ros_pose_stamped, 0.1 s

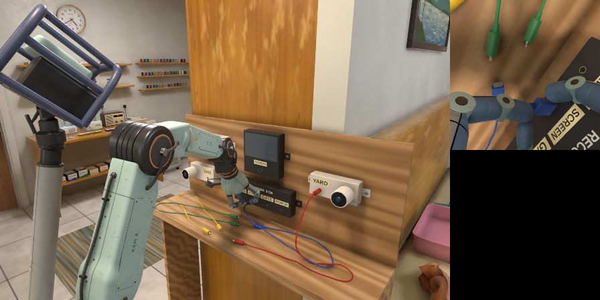R 554 107 924, 45 -1 -89, 89 -2 45, 25, tips 0 -1 127, 26 15 136, -26 15 136. Base. Camera -190 -503 1393, 71 66 -27, 68 -74 -3
pose: {position: {x: 0.5542, y: 0.1065, z: 0.9238}, orientation: {x: 0.694, y: 0.682, z: 0.163, w: 0.164}}
gripper: {position: 0.0252}
thumb: {thumb_x: 0.0000, thumb_y: -0.0009, thumb_z: 0.1267}
index: {index_x: 0.0264, index_y: 0.0152, index_z: 0.1359}
middle: {middle_x: -0.0264, middle_y: 0.0152, middle_z: 0.1360}
base: {forward: 0.0000, left: 0.0000, turn_left: 0.000}

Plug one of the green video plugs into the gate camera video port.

pose: {position: {x: 0.5386, y: 0.1191, z: 0.9299}, orientation: {x: 0.733, y: 0.638, z: 0.156, w: 0.179}}
gripper: {position: 0.0303}
thumb: {thumb_x: 0.0000, thumb_y: -0.0184, thumb_z: 0.1324}
index: {index_x: 0.0204, index_y: 0.0112, index_z: 0.1329}
middle: {middle_x: -0.0204, middle_y: 0.0112, middle_z: 0.1330}
base: {forward: 0.0001, left: 0.0000, turn_left: 0.000}
